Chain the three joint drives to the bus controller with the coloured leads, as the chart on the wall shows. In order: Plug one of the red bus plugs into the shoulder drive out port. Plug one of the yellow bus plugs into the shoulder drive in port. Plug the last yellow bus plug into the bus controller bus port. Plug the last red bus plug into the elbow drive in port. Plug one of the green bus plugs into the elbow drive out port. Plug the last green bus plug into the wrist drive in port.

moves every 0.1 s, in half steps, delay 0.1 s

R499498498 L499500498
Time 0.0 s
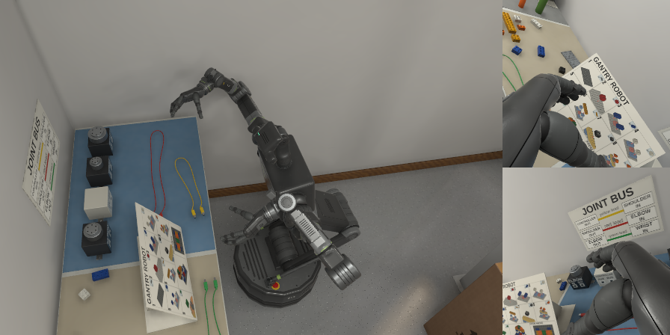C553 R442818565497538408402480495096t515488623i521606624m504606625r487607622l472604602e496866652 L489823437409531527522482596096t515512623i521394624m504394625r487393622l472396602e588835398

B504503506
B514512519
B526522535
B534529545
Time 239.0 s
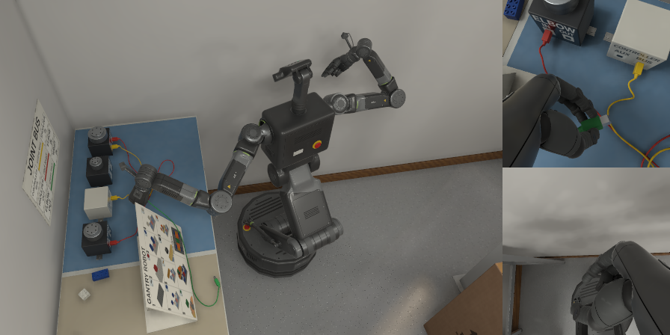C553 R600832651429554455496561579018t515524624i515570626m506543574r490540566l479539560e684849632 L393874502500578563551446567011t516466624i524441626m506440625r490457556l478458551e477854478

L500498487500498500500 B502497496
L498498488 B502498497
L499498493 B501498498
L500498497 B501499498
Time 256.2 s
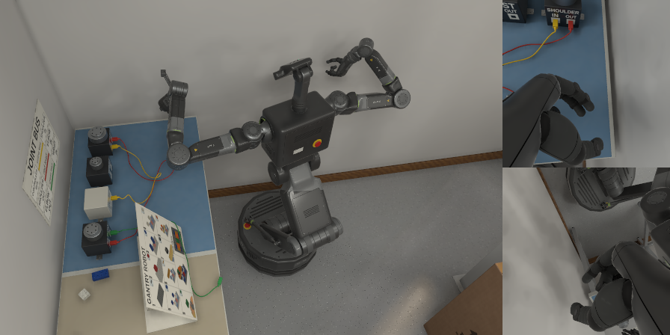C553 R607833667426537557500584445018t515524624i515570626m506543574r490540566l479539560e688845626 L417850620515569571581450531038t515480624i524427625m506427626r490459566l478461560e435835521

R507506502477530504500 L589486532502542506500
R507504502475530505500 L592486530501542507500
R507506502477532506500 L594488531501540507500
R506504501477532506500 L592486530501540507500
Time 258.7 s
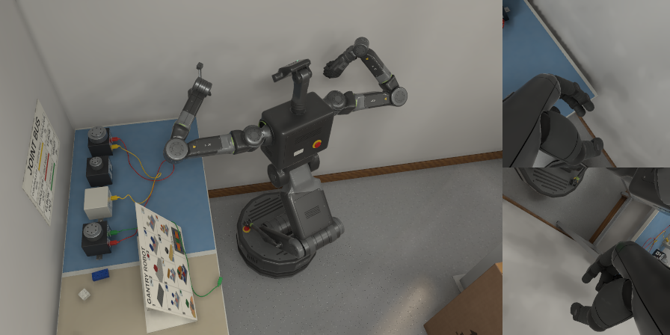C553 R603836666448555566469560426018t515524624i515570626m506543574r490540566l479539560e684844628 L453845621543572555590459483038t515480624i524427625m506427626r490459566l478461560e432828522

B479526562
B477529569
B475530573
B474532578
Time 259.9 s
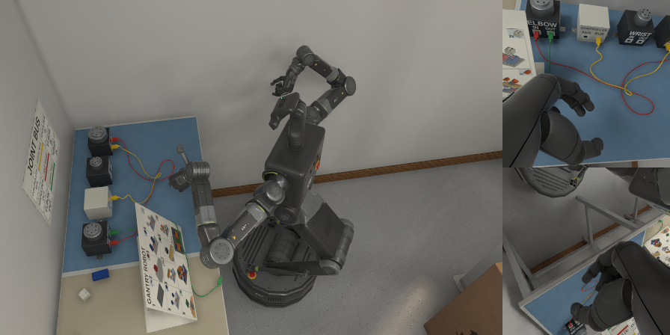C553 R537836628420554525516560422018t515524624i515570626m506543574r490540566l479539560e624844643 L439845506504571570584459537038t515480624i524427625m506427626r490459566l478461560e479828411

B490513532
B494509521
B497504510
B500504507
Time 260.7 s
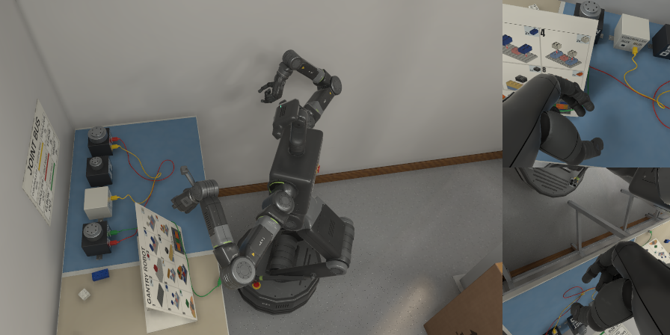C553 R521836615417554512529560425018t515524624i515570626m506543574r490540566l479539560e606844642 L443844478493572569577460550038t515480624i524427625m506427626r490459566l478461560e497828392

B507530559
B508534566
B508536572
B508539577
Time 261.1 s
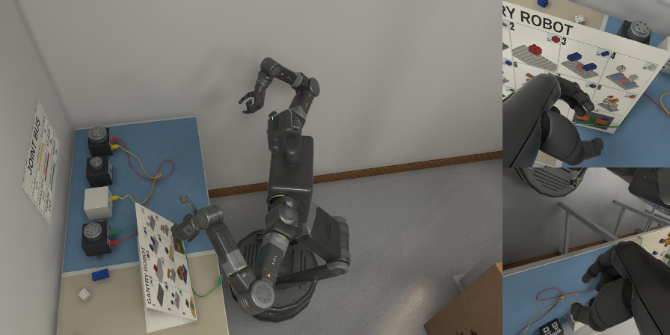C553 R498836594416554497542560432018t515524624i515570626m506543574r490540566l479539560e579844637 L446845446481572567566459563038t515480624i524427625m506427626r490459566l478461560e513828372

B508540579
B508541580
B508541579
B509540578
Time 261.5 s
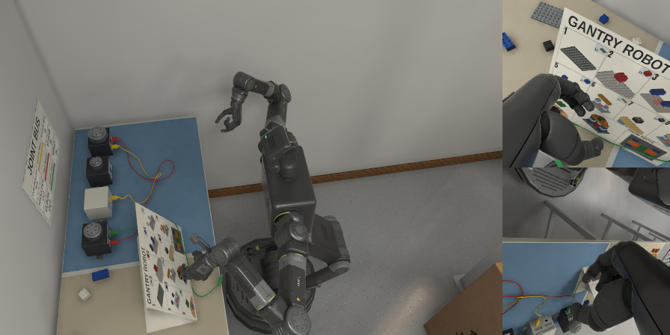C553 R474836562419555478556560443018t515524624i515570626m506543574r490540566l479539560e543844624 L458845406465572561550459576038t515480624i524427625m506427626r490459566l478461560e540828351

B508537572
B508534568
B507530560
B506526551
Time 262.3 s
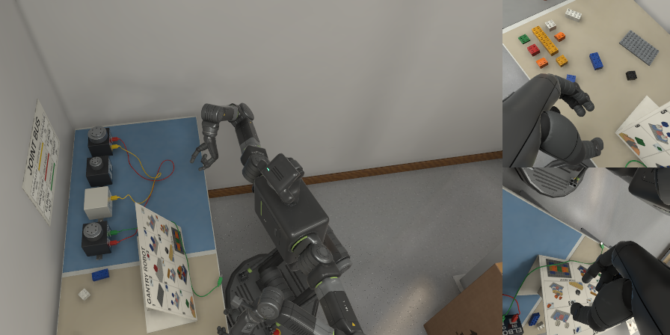C553 R455836511430555453571560464018t515524624i515570626m506543574r490540566l479539560e498844589 L489845358448571547523459588038t515480624i524427625m506427626r490459566l478461560e587828331

hold
hold
hold
hold
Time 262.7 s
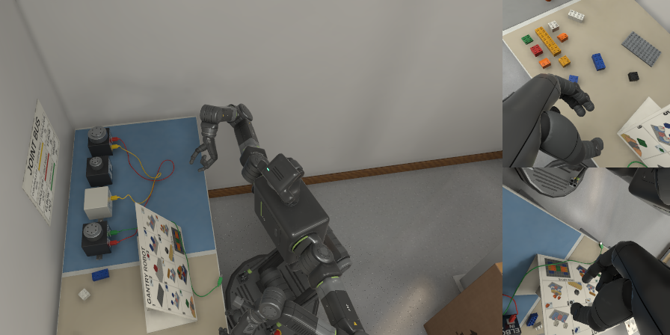C553 R454836511431554453571560464018t515524624i515570626m506543574r490540566l479539560e497844588 L489844358448572546523460589038t515480624i524427625m506427626r490459566l478461560e589828331

hold
Lt500501500i500497500m500501499
Lt499508501i498489502m499512492
Lt499520501i496477501m499523477
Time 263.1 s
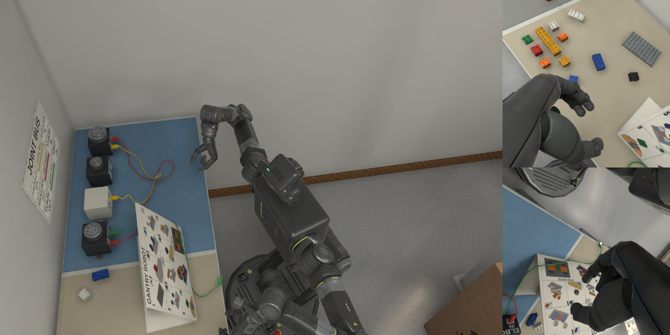C553 R454836511431554453571560464018t515524624i515570626m506543574r490540566l479539560e497844588 L489845358448572546523459588039t515480624i524426625m506427625r490459566l478461560e589828331

Lt500526500i495473499m499527460
Lt500525498i494478497m500516461
Lm501507473
Li496496498m501501489
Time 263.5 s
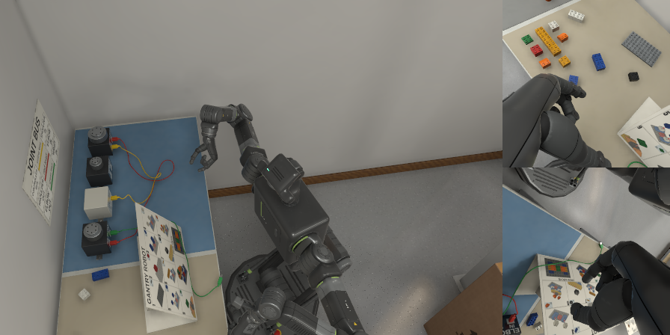C553 R454836511431554453571560464018t515524624i515570626m506543574r490540566l479539560e497844588 L489845358448572546523459588068t515508624i518396625m505455583r490459566l478461560e589828331

Lm500501495
hold
Rt500499500i500502500m500500501 Li500497499
Rt500491502i501512502m499500513
Rt500478502i503524502m498516536
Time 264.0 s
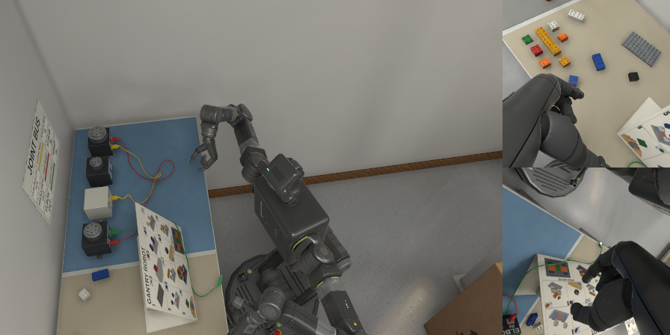C553 R454836511431554453571560464018t515524624i515570626m506543575r490540566l479539560e497844588 L489845358448572546523459588071t515512623i515398625m506456575r490459566l478461560e589828331

Rt500469499i506530499m499546547
Rt500473497i506523497m499560537
Ri506513497m502543516
Rm502524501
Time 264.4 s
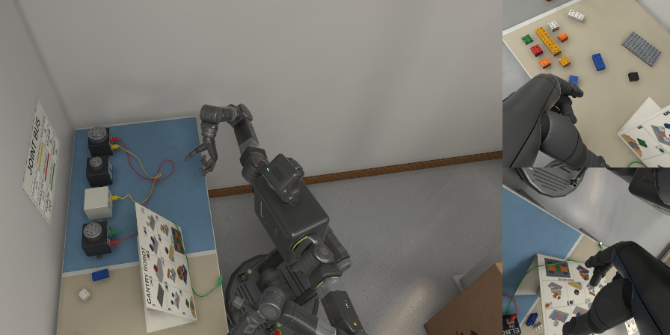C553 R454836511431554453571560464081t515495625i520600626m504581623r490540566l479539560e497844588 L489845358448572546523459588072t515512623i515395624m506456575r490459566l478461560e589828331

Rm501509499
hold
Rm500503500
B496498505
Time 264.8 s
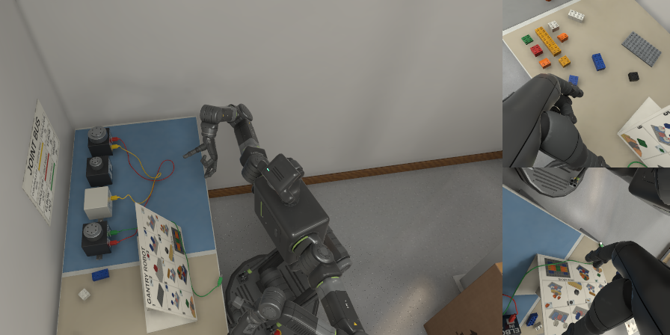C553 R454836511431554453571560464096t515488623i524606624m506605625r490540566l479539560e497844588 L489845358448572546523459588072t515512623i515395624m506456575r490459566l478461560e589828331

B486494517
B473487534
B461481548
B453477557
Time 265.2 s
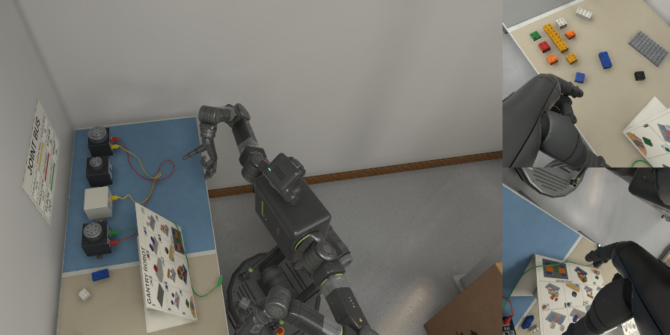C553 R454836510433555450573560468096t515488623i524606624m506606625r490540566l479539560e494844590 L497846358446572544518459589072t515512623i515395624m506456575r490459566l478461560e599828338

B449475562
B451475561
B457479553
B466484542
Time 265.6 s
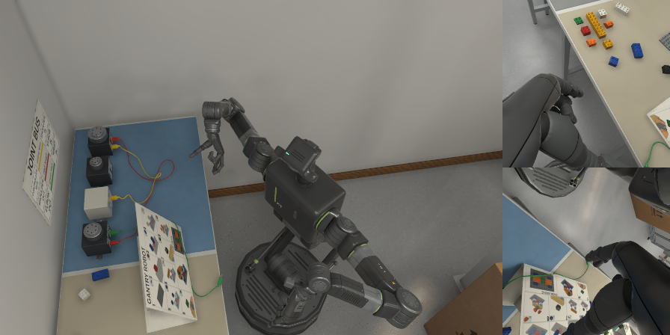C553 R462836515443554439577560481096t515488623i524606624m506606625r490540566l479539560e485844598 L530844373438571533503460591072t515512623i515395624m506456575r490459566l478461560e632828368

B479490527
hold
hold
hold
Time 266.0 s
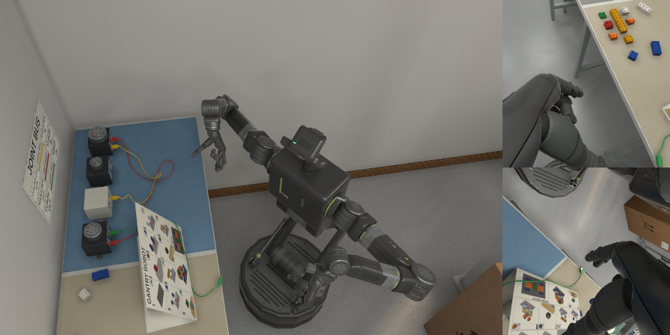C553 R463836516448554434579560488096t515488623i524606624m506606625r490540566l479539560e480843601 L544844381436572528495460591072t515512623i515395624m506456575r490459566l478461560e646828384

hold
hold
hold
hold
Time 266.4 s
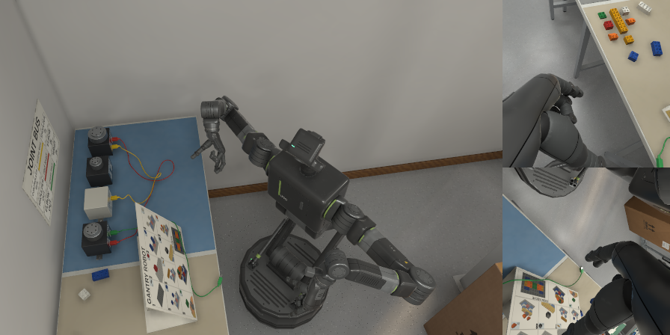C553 R463836515448554434579560488096t515488623i524606624m506606625r490540566l479539560e480844601 L543845379436571528495459591072t515512623i515395624m506456575r490459566l478461560e646828384

hold
hold
hold
hold
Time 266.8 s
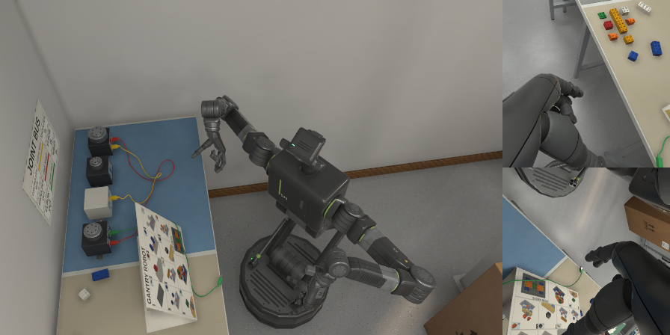C553 R463836515448554434579560488096t515488623i524606624m506606625r490540566l479539560e480844601 L543845379436572528495459591072t515512623i515395624m506456575r490459566l478461560e646828384

R495500494501492504500t500503501i500494501m500496500 L491502505496506498500t501492501i500504501
R491502486502484509500t500509501i500488501m500490500 L482508510489514496500t501486501i500509501
R485506479503476513500t500511501i500486501m500487500 L471514519484524493500t500485501i500512501
R481508474506472516500t500512500i500488500m500487500 L465516521480528491500t500487500i500510500
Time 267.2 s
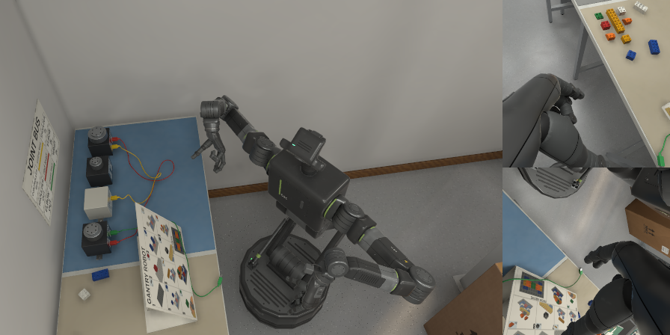C553 R463836515449554433578562490096t515489623i524602625m506604625r490540566l479539560e480843601 L542845380437572529497461592066t515508624i515398625m506456575r490459566l478461560e645828383

R480508473507468518500t500511500i500489500m500488500 L464518525478530490500t500487500i500510499
R481506471505466519500t500512500i500489500m500488500 L464518525478532490500t500486500i500511500
R481506471505466519500t500514500i500489500m500488500 L463518528478532490500t500486500i500512500
R481506471505466519500t500512500i500488500m500488500 L465518527477532491500t500489500i500513500
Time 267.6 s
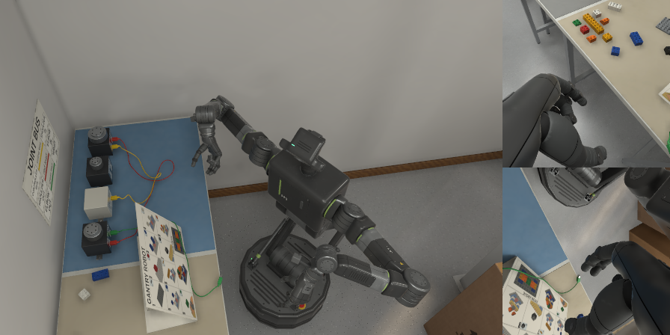C553 R460838509459551424569571510065t515506624i524584626m506586625r490540566l479539560e475841598 L535849386449581529516476596039t515489624i515414625m506456575r490459566l478461560e638825380

R480506470505466519500t500511500i500489500m500488500 L465518527477532491500t500491500i500512500
R480506470505466519500t500510500i500495500m500495500 L464518525478530490500t500503500i500502500
R481506471505468519500t500502500i500496500m500495500 L462516526478530490500t500492498i500509498m500500498r500500498l501500499
R481506471505466519500t500503500 L463518528477532491500t500501500i500502500m501500500r499500500l501500500e451480489
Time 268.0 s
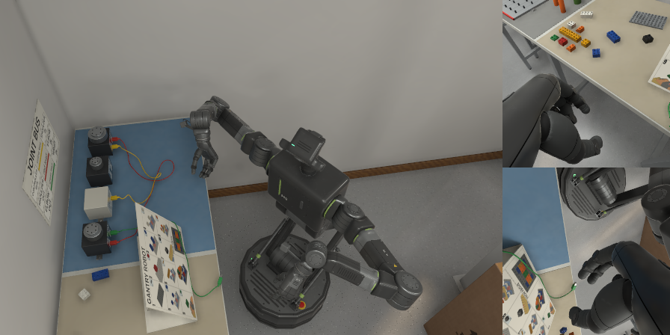C553 R456839503471549418555579528037t515520624i524571626m506573625r490540566l479539560e470838594 L529853391461589525535489593021t515478624i516427625m506456575r490459566l478461560e630823376

R480506470505466519500i500497500m500498500 L465518527478532492500t500497500i500504500
R482506469505466519500t501509499i500495499m500496499r500500498l500501498 L465518527477532491500m500500501r500500501
R483506470505468519500t500501500i500500499m500499500r499500500l500501500 L466520528478532490500t501486497i501514497m500500498r500500498l500500499
R481504471505468519500t500501500i500502500 L466520528478532490500t500499500i500501500m499500500r501500500l500501500
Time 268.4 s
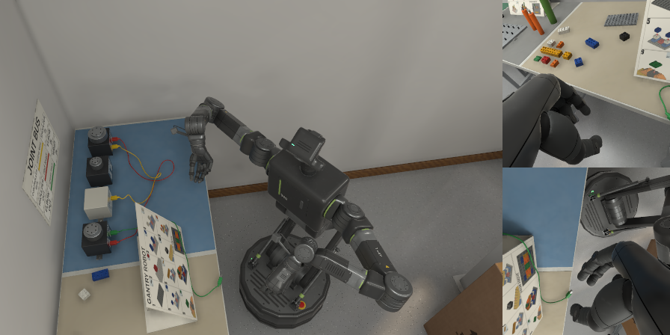C553 R453841497485550414536583542031t515523624i524568625m506570625r490540566l479539559e464835589 L522857396472594518554500584018t515477624i516430625m507457574r490460566l479461559e621820374

R481504471505468519500r500500501l500500501 L466518528480530491500t500494499i500505499
R482506469505466519500t500499500 L465518529477530491500t499505502i499494502m500500501r500500501l500500501
R483506470505466519500m500501500 L466518528477530491500i499497501
R483504470505466519500 L466518528477532491500
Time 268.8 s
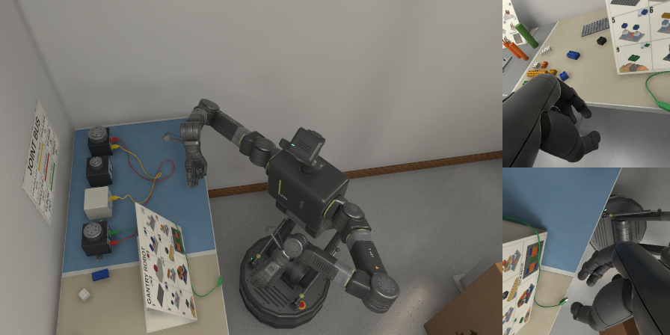C553 R450842492498552414515585551031t515524624i524570625m506569625r490540566l479539560e459833584 L516861402482598508571507570010t515471623i516435625m506457574r491460566l479461560e609818373

R483504470504468520500 L466518528480532491500
R484504469504468520500 L468520530480532491500e446488504
R484504469505468519500 L469520528478532490500e445484506
R483504470505468519500 L469518528477530491500
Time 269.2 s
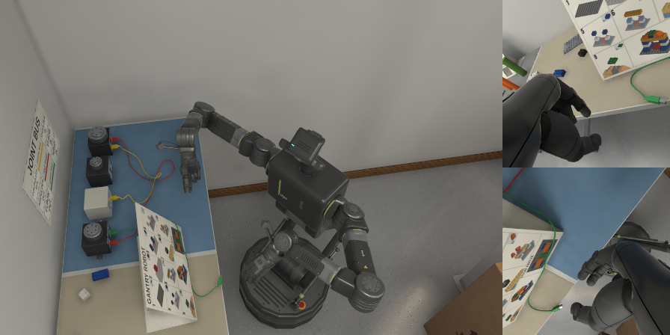C553 R446843486511555417491584554031t515524624i524570625m506570625r490540566l479539560e455832578 L509865408489599496585511551015t515474625i515432626m506457574r490460566l479461560e598816373

R483504470505466519500 L468518530478530492500
R484504469505466519500e486488470 L469520531478532492500
R484502469505468519500 L470518530478532490500
R486502467504468520500 L470518530478532490500
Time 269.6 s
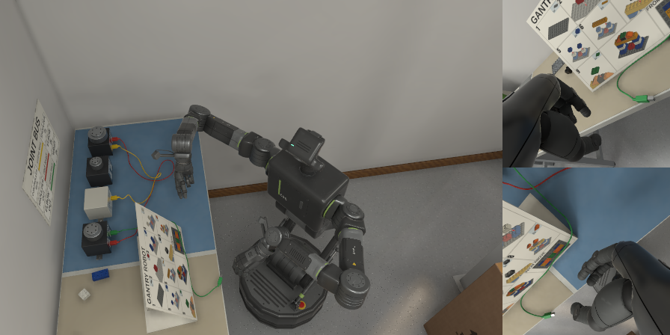C553 R443845480522560424468579553032t515524624i524570625m506570625r490540566l479539560e451830572 L502869413493598482595512529015t515474625i515432626m506457574r490460566l479461560e587814374

R486504467505466519500 L469518528478532492500
R484504469505466519500 L469520528478532492500
R486502467505468519500 L470520530477532491500
R487502469504468520500 L470520530477530491500
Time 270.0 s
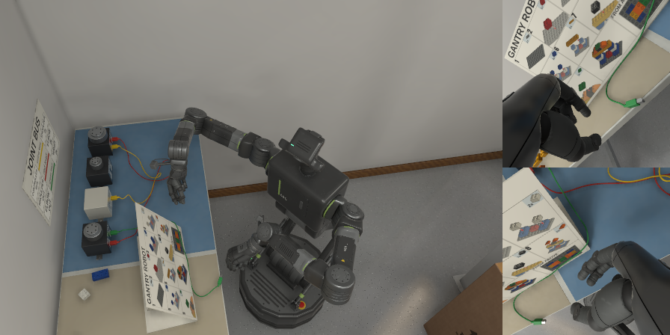C553 R440846474531567432447571545032t515524624i524570625m506570625r490540566l479539560e448829565 L496873418494595468600508506015t515474625i515432626m506457574r490460566l479461560e576812378

R487502469504468520500 L472518529480530491500
R487502472505468519500 L473518527480530491500
R489502475504474515500 L478514524484526493500
R495502481502482512500 L484510518486518496500
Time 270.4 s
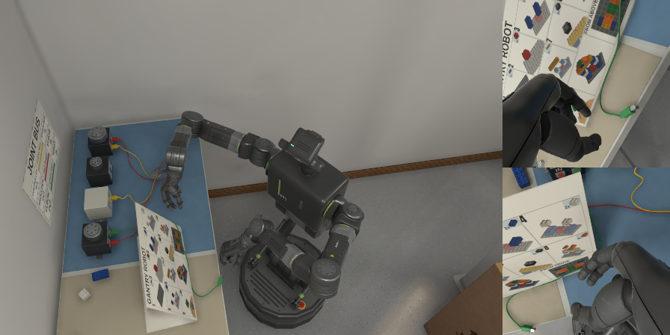C553 R437847469536573442429562534032t515524624i524570625m506570625r490540566l479539560e446828559 L489877424493589456599500484015t515474625i515432626m506457574r490460566l479461560e566811382

R499500490501490507500 L493504511493510498500
hold
R503496500
hold
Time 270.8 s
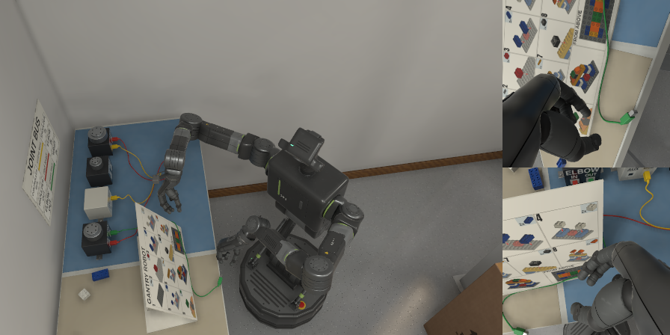C553 R435848466538576447423558528032t515524624i524570625m506570625r490540566l479539560e445828557 L487879426491586450597496476015t515474625i515432626m506457574r490460566l479461560e562811385

hold
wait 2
R507496502 L506498501
L507498499
R507496502 L507498499
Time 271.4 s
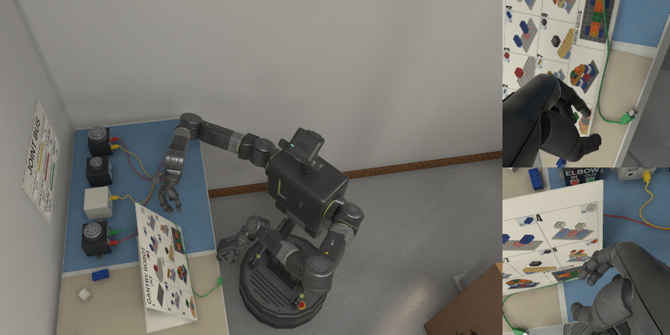C553 R436848466537576447423558528032t515524624i524570625m506570625r490540566l479539560e445828557 L487879426491587451597496476015t515474625i515432626m506457574r490460566l479461560e562811384

R506496501
hold
hold
L495522497
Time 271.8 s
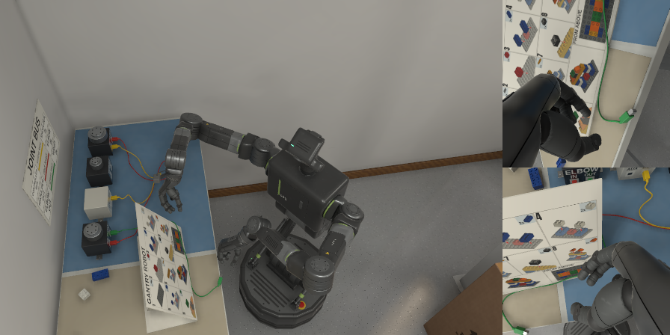C553 R436848467537576446423558528032t515524624i524570625m506570625r490540566l479539560e445828557 L488879426491587451597497476015t515474625i515432626m506457574r490460566l479461560e562811384

L485548494500502500500
L477572491
L474578488
L480576488500502500500
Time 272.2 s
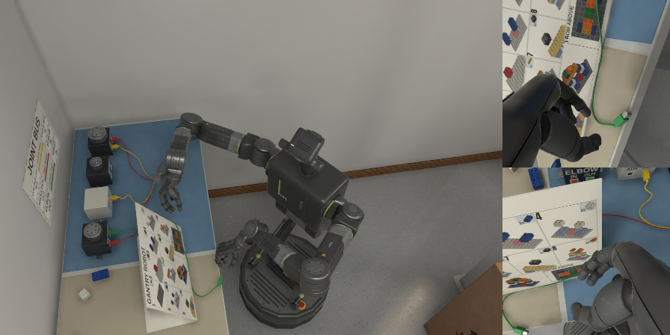C553 R436848467537576446423558528032t515524624i524570625m506570625r490540566l479539560e445828557 L485887425491587451597496475015t515474625i515432626m506457574r490460566l479461560e559817384

L488564489
L496546493500502503500
L501536494
L502530493
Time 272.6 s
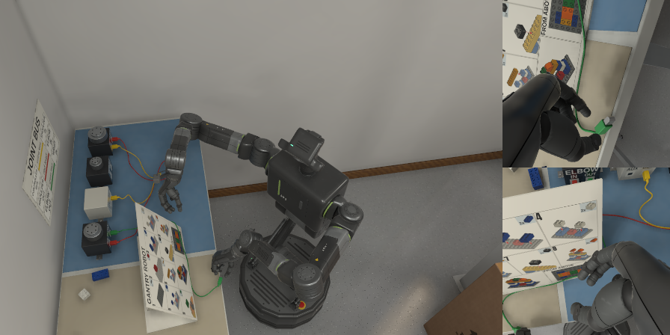C553 R436848467537576447423558528032t515524624i524570625m506570625r490540566l479539560e445828557 L481900423490587451597496474015t515474625i515432626m506457574r490460566l479461560e556826384

L501528492
L502518496
L502506499
hold
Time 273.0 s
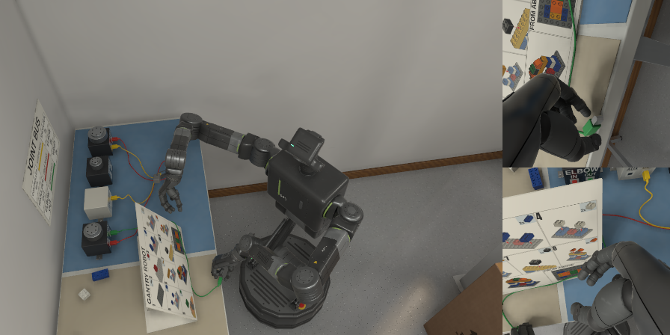C553 R436848467537576447423558528032t515524624i524570625m506570625r490540566l479539560e445828557 L481906422490586451597497474015t515474625i515432626m506457574r490460566l479461560e556830384

hold
L503496500500502500500t500493500i500505500
hold
L502496499500502500500t500493500i500506500
Lt500494500i500506500
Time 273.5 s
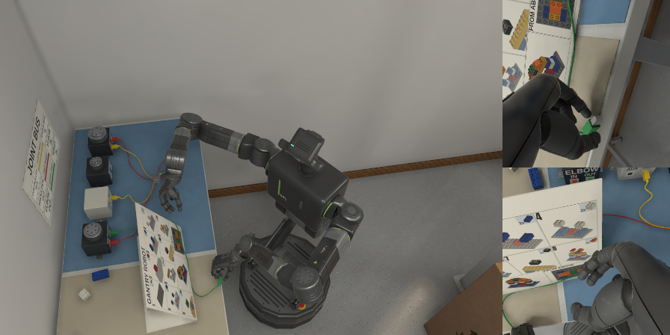C553 R436848467537576446423558528032t515524624i524570625m506570625r490540566l479539560e445828557 L481906422489586451596497473009t515470625i515436626m506457574r490460566l479461560e556830383

Lt500495500i501506500
Lt500494500i501506500
Lt501495498i501505498
Lt501487495i502512495m500500498r500500497l500500498
